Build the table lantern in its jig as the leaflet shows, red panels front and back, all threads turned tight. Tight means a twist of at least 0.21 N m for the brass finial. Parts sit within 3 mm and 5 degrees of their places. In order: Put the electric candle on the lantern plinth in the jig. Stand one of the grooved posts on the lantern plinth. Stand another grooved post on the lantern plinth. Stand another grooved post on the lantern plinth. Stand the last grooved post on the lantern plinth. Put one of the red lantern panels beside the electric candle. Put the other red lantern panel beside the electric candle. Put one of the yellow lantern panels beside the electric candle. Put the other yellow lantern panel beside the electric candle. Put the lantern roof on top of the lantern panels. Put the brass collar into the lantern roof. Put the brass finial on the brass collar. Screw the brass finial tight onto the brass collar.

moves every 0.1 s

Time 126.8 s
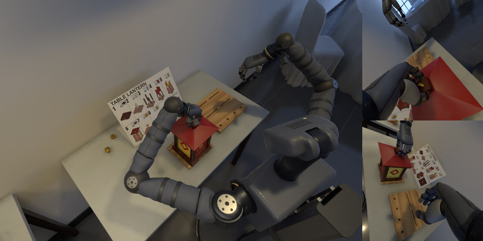C552 R584660439500600500400500505020t515530624i521564626m504565625r488565621l473567609e669657421 L514683387501600500429501430032t515477624i520430626m504429626r488437622l472434609e458676315

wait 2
Lt502477494i500515496m500508497
Lt501492499i500505499m500503499
Lt500501500i500499500m500499500r500499500l500499500
Lt500501500i500498500m500498500r500497500l500497500
Lt500502500i500497500m500497500r500496500l500496500
Lt500503500i500496500m500496500r500495500l500495500
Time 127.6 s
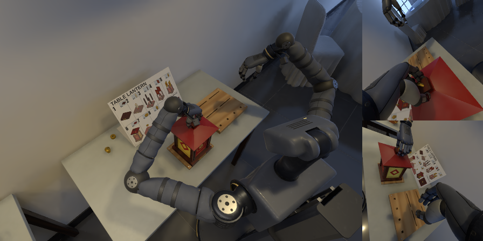C552 R584660439500600500400500505020t515530624i521564626m504565625r488565621l473567609e669657421 L514683387501600500429501430037t515480625i521427626m504427626r488434622l472432609e458676315

Lt500511500i500490500m500490500r500487500l501487500
Lt500508500i500492500m500493500r500489500
Lr500489500l501492500
Li500499500l500496500
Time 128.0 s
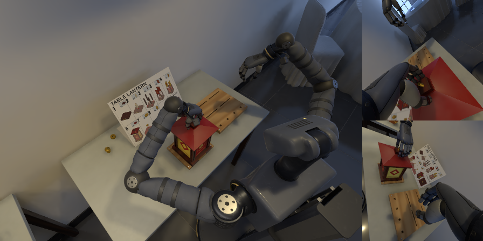C552 R584660439500600500400500505020t515530624i521564626m504565625r488565621l473567609e669657421 L514683387501600500429501430054t515488625i521418626m504419626r488421622l473419609e458676315

L500497500
L500490500t500499500
L500481500
L500473499
